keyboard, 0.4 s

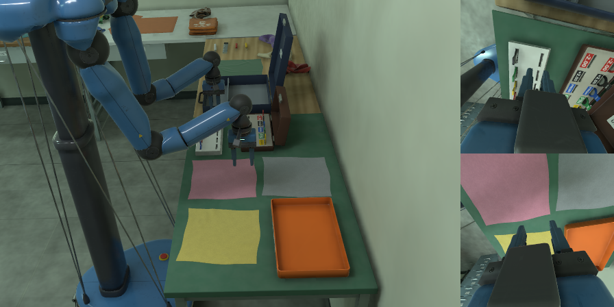R 2 928 1321, 0 100 1, 100 0 -1, 50. L -113 968 1808, 0 100 0, 100 0 -1, 20. Base. Camera 1070, -3 56 83, 100 5 0

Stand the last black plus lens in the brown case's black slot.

L> a49 f16 w6
